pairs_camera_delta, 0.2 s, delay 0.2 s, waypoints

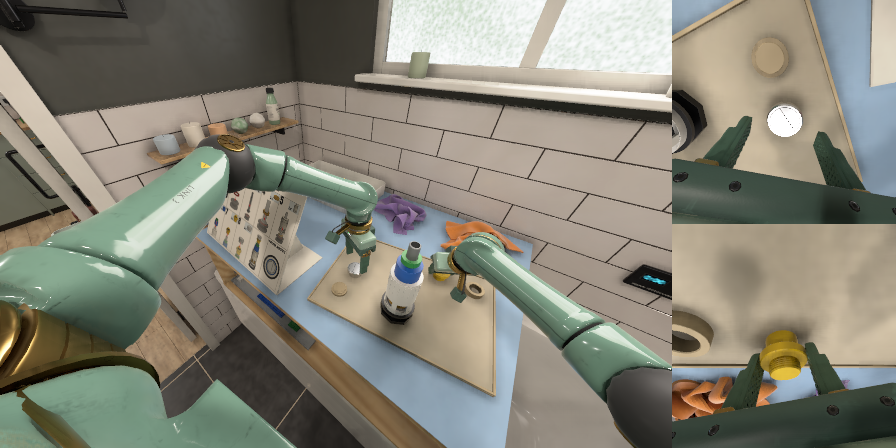R 316 140 670, 5 37 93, -100 -6 8, 49. L 60 104 658, 2 79 62, -42 -56 72, 73. Base. Camera 1444, 0 -78 -63

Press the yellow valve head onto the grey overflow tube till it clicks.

R: position x=+0 y=+1 z=+1 rotation rx=+0.0 ry=+0.1 rz=+0.0 grip=-10 | L: position x=+0 y=+0 z=-1 | base forward=+0 left=+0 turn_left=+0.0
